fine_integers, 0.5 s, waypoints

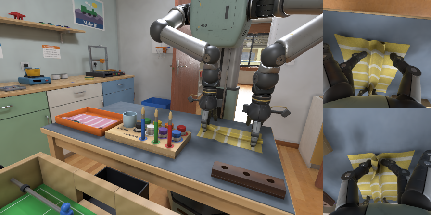R 389 112 19, 5 2 -100, -99 -15 -5, 17, tips 0 -19 145, 23 102 130, 0 16 146, -23 103 129. L 376 302 22, -9 -1 -100, 98 17 -9, 55, tips 0 41 145, 23 -103 129, 0 -32 147, -23 -101 131. Base. Camera 1081 367 318, -77 -56 -29, -60 80 2
38933,11165,1892,-23489,20160,-316,1742,0,-1891,14494,2303,10155,13018,0,1621,14628,-2303,10272,12911,37599,30209,2236,-19840,-23532,984,5481,0,4065,14526,2303,-10270,12893,0,-3186,14669,-2303,-10063,13099,0,0,0

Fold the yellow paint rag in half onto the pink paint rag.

38668,11121,1933,-23834,20462,280,1949,0,-1950,14543,2303,10336,12914,0,1848,14731,-2303,10278,12934,37661,30197,3133,-20199,-23962,-27,4033,0,3175,14469,2303,-10270,12993,0,-2686,14669,-2303,-10185,12974,-6,4,2
